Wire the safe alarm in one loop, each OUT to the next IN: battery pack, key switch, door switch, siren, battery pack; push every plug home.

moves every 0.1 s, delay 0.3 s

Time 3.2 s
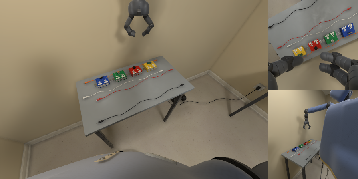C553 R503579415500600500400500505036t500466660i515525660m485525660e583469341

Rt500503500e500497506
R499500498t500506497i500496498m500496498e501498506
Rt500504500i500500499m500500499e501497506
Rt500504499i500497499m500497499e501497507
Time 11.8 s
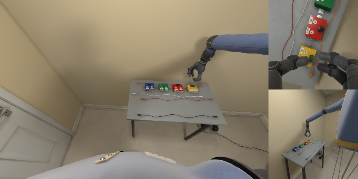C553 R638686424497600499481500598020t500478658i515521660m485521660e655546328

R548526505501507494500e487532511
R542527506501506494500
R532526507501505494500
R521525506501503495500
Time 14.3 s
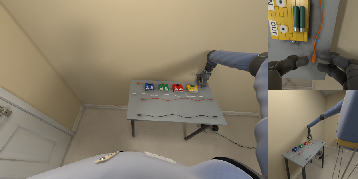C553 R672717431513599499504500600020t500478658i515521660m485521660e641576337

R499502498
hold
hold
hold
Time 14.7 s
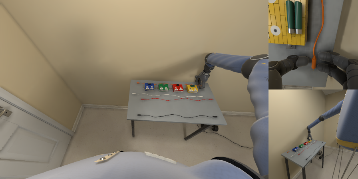C553 R672722431512599499504500600020t500478658i515521660m485521660e638580338

R499498498
Rt500506500i500496500m500496500
Ri500495500m500495500
Rt500505500i500495500m500495500
R499498498t500503500i500495500m500495500
Rt500503500i500495500m500495500
Rt500503500i500495500m500495500
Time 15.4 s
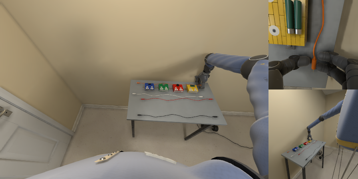C553 R672723431512599499504500600013t500482659i515518660m485518660e638581338

Rt500503500i500495500m500495500
Rt500499500i500495500m500500499
R499499498t500501499i500499499m500498499
Rt500504498i500498498m500496498
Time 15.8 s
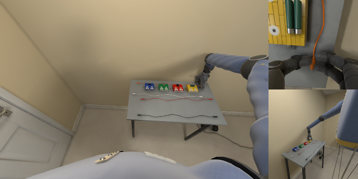C553 R672723431512599499504500600004t500486659i515512660m485512660e637581338

hold
hold
Ri500498499
hold
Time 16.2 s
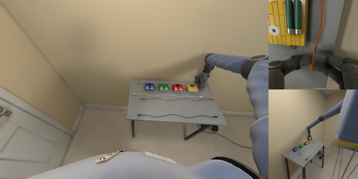C553 R672723431512599499504500600003t500485659i515510660m485512660e637581338

hold
R498494498t500506497i500496498m500494497
R497489498
R496481497500500501500t500507496i500495498m500493497
R496474494500501503500
R495464493500502506500t500508495i500495497m500492496
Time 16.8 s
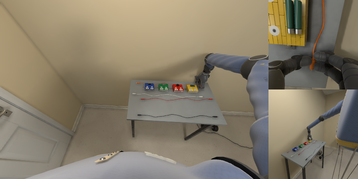C553 R672722431513599499504500600002t500486659i515510660m485512661e638580338

R493458492501504511500i500494497
R492451490502508519500
R493449487503511527500t500509494m500491495e527487477
R493455488505513531500
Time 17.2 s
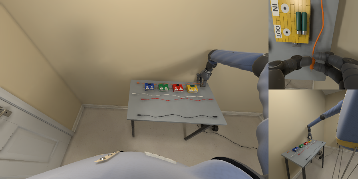C553 R670713429508600500505500600002t500486659i515509660m485512661e645573334

R493464489507515532500t500510494i500493496m500490495
R493475489508517531500
R493481489509518529500t500511493m500489494
R494487490510517524500e529523450
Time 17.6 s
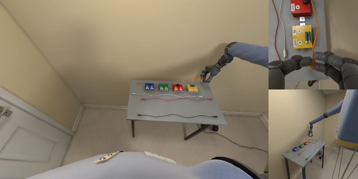C553 R666693426475597506520499598002t500486659i515509660m485512661e660565321

R495492492510514518500t500512493i500492496m500488494
R494495493509513515500
R494497493508513514500t500513492i500491495m500487493
R495498493508513512500
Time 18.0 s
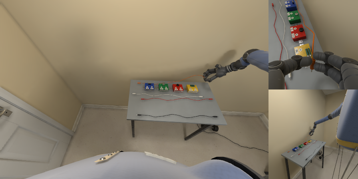C553 R663684423445579527544500590002t500486659i515508660m485512661e674572300

R495499494509512510500t500514491i500490494m500486493
R495500494509512509500
R495500494508512509500t500515490m500485492
R494501494508512509500
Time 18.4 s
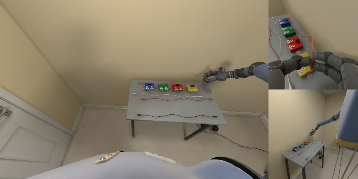C553 R661683421438564546559500580001t500486659i515508660m485512661e682580281

R494503494509513508500t500516489i500489493m500484491
R494504494509513507500
R494504494509513507500
R493506494510514507500t500518488i500488492m500483490
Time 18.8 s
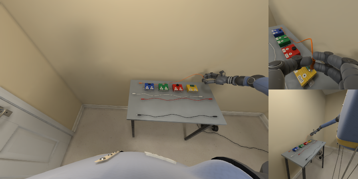C553 R659683420440551562572500569001t500486659i515508660m485512661e686586266

R492510493511516506500
R492513492512517506500e493528485
R492517493512518506500t500519487i500489492m500482489
R492524494511517505500
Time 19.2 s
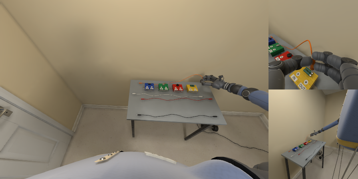C553 R657685419449537578584500554000t500487659i515506659m485512661e686592256

R493528494508513503500
R495525496505508502500t500520486i500487492m500480489
R498516498
Rt500521485i500487491m500479488
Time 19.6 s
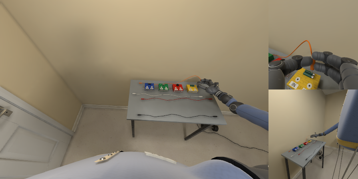C553 R654691417468521592594500533000t500487659i515506659m485512661e683604250

hold
Rt500522484i500486491m500478487
hold
hold
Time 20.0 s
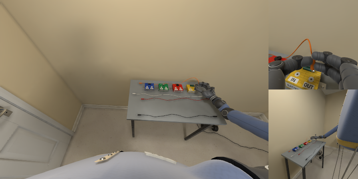C553 R654699416474516595596501527000t500487660i515505659m485512662e679612250

R499498499501500500500t500523483i500485490m500477486
R500498499
Rt500524482i500484489m500476485
hold
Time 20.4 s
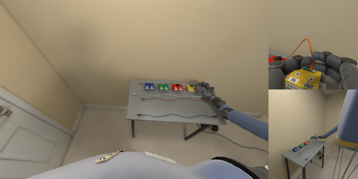C553 R654699417474516595596501526000t500487660i515505659m485512662e679613250

Rt500525481
Rt500525480i500483488m500475484
hold
Rt500526479m500474483
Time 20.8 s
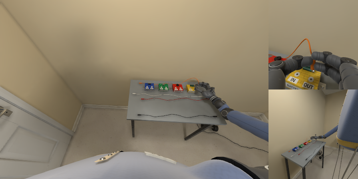C553 R654699416474515595596501526000t500488660i515505659m485513662e679613250

hold
hold
R499499499500500499500
R498504499501500498500
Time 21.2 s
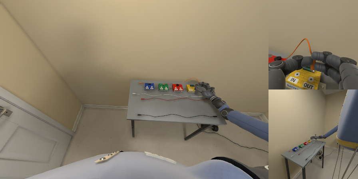C553 R654699416474515595596501526000t500488660i515504659m485513662e679613250

R497508499502500498500
R497510498502500498500
R498508499502500499500
R498506499501500499500
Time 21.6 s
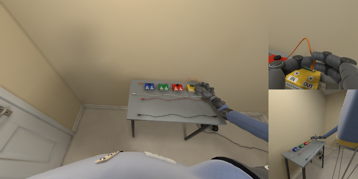C553 R654701416474515595596499526000t500488660i515504659m485513662e679614250

R498504499
R499503499
R499504499
R500503499
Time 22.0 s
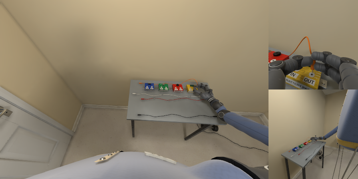C553 R653704416474513596596497527000t500488660i515504659m485513662e676618251

R499502498
R499501498
hold
hold
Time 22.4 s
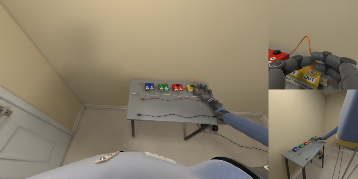C553 R653707416474513596596497527000t500488660i515504659m485512662e675620251

hold
R500501499
R500506498
R500509497
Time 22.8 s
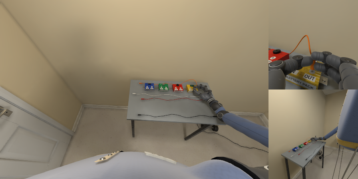C553 R653707416474513596596497527000t500488660i515504659m485512662e675620251

R500510497
R500511498
R500510498
R500510498
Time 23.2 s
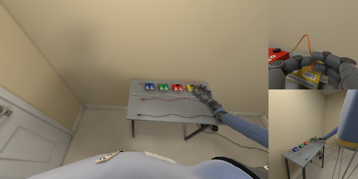C553 R654709416474513596596497527000t500488660i515504658m485512662e674622252

R500511498
hold
hold
R500500499499500500500
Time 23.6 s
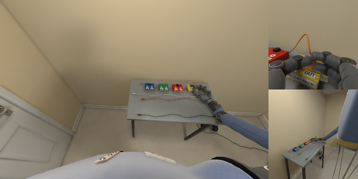C553 R654710417474512596596496527000t500488660i515503658m485512662e674623253

R500501499t500526479m500475484
Rt500519485i500491493m500482488
R499501499499500499500t500503495i500506499m500497494
Rt500491500i500516502m500508498
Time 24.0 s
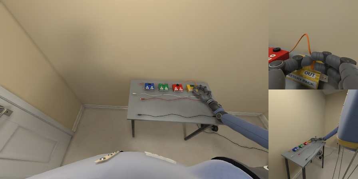C553 R654709416474512596596497527000t500488660i515503658m485512662e674623252

Rt500489500i500516502m500509498
Rt500489501i500516503m500509500
Rt500496499i500508501m500504500
Rt500500499i500501500
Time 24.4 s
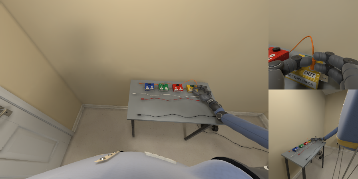C553 R654709416474513596596497526008t500483659i515512658m485515660e674623252

hold
Rt500501500
hold
hold
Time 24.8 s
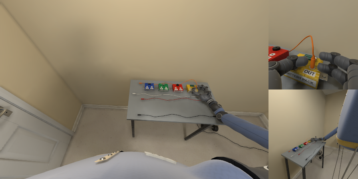C553 R653710416474513596596497527022t500477659i515522660m485521660e674622251

R501497494
R502494488499499500500
R504489481497495499500
R505484477496490498500
R504478477493484496500
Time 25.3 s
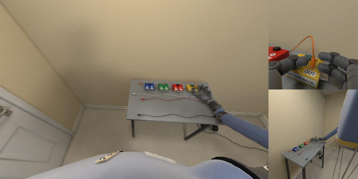C553 R654710415474513596596497527021t500478659i515521660m485521660e674622251

R502475479489479495500
R501476485489478494500
R498480490490479494500
R495482494491480495500
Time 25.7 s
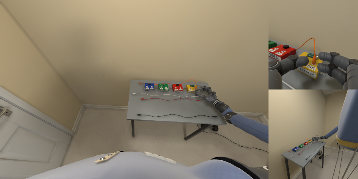C553 R655703406459522589590496542021t500478659i515521660m485521660e684603247

R495482495492482494500
R494485497493483494500
R494487498494484494500
R493487499494485494500
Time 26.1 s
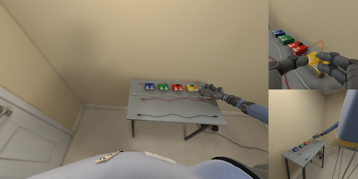C553 R654697401441536572576496564021t500478659i515521660m485521660e687593250

R492488499494485494500
R491488500495485494500
R489488501496485494500
R488489501496485493500
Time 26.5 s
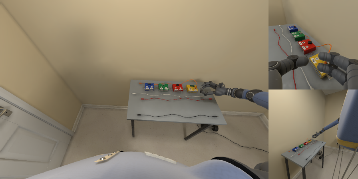C553 R652692400430547554560497580021t500478659i515521660m485521660e688586258

R488489501495485493500
R487489502495484492500
R484489503496483492500
R482489503497482492500
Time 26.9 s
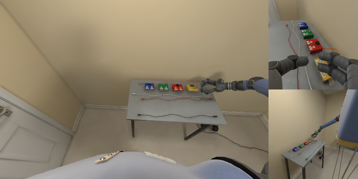C553 R648688399425555536542497591021t500478659i515521660m485521660e686582269

R481489503497482491500e480480554
R477489504497479490500e473476559
R472489506498475488500
R467489508498473486500
